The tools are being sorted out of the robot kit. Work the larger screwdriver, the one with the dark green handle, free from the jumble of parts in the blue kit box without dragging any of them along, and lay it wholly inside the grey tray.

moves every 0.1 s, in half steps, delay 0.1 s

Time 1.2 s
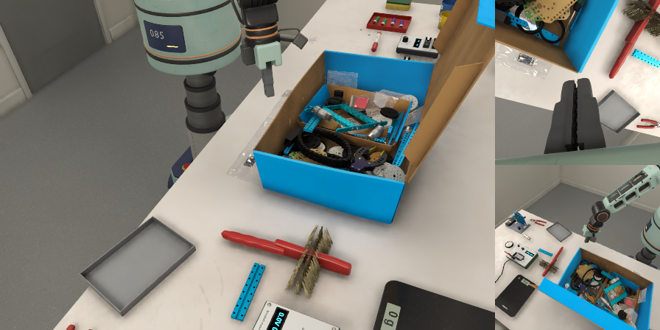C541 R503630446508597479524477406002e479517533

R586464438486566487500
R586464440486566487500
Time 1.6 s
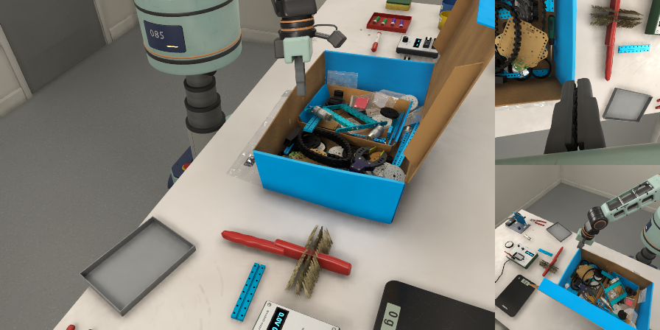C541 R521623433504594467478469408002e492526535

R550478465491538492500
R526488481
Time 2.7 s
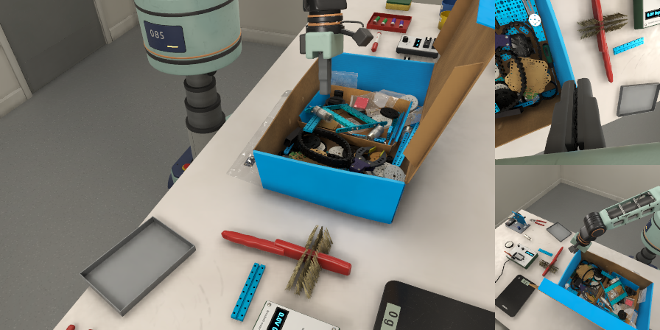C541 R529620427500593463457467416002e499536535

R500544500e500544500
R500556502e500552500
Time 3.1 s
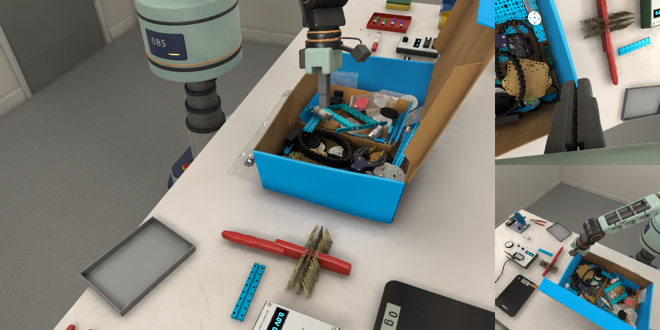C541 R529627427500593463457467416002e499543535

R500546500e500548500
R500544500e500546500
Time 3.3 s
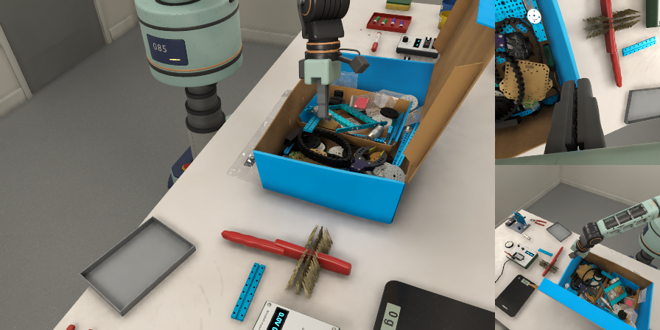C541 R529634427500593463457467416002e499548535

R498544500e500546500
R500544500e500544500
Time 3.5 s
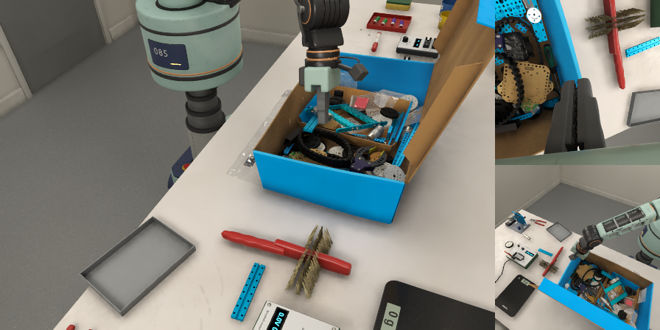C541 R529638427500593463457467416002e499552535

R500542500e500542500
R500538502e500540502
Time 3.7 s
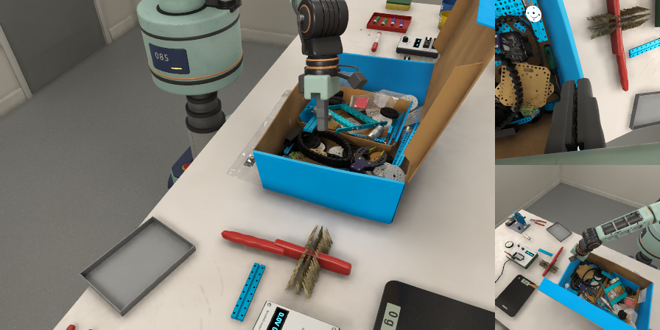C541 R529641427500593463457467416002e499557535

R500542502e500544502
R500548502e500548502
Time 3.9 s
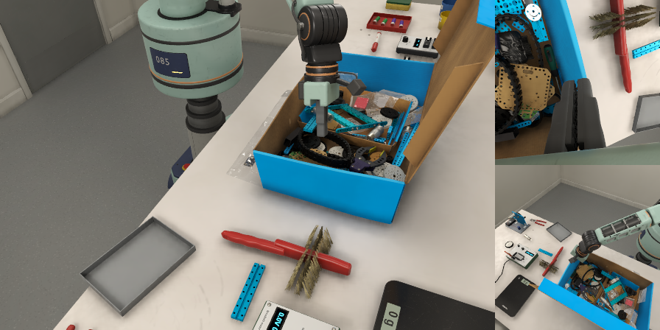C541 R529646427500593463457467416002e499560535

R500550500e500550500
R500546500e500548500
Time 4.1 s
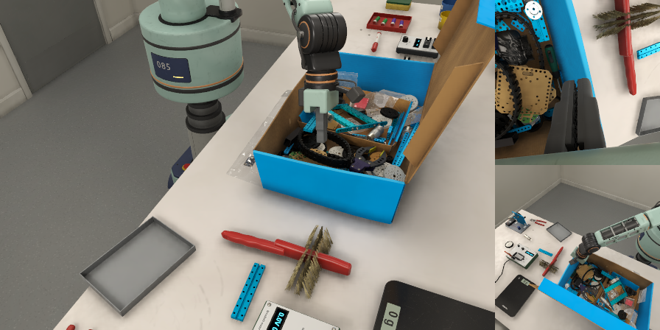C541 R529650427500593463457467416002e499565535

R500544500e500546500
R500544502e500544500
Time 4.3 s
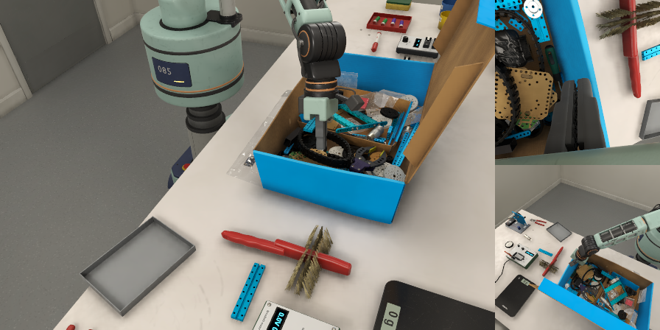C541 R529655427500593463457467416002e499569535

R500542500e500544500
R500540500e500542500
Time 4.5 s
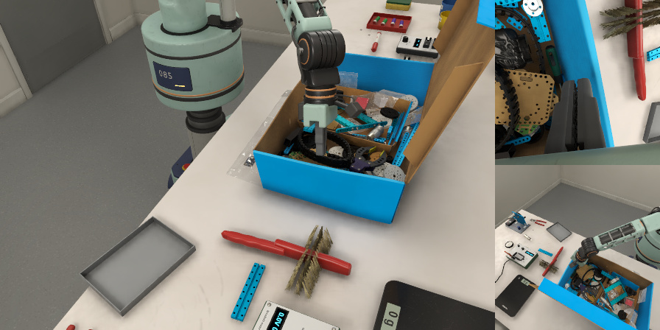C541 R529659427500593463457467416002e499573535

R500534500e500540502
R500524502e498532502
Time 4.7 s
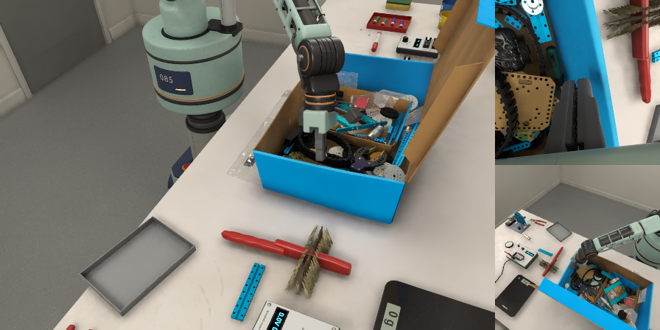C541 R529662427500593463457467416002e499577535

Re498518502
hold
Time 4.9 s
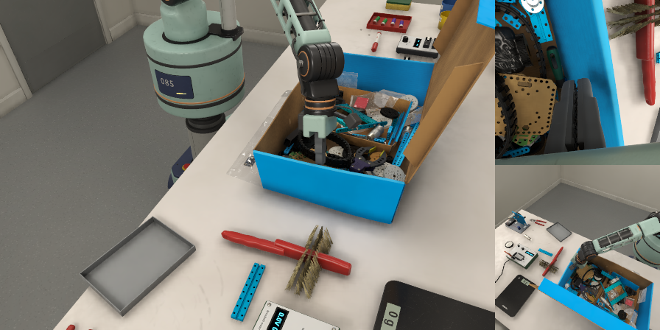C541 R529664427500593463457467416002e499580535

hold
R500502500
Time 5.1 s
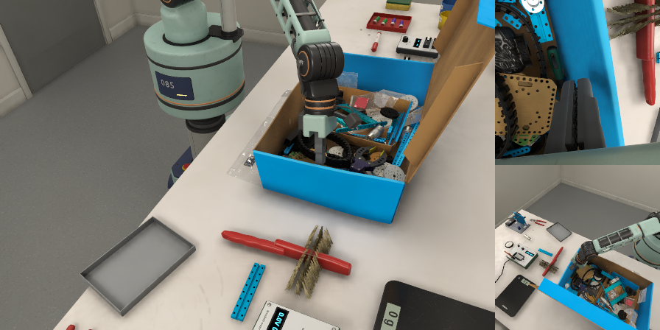C541 R529664427500593463457467416002e499581535

hold
hold
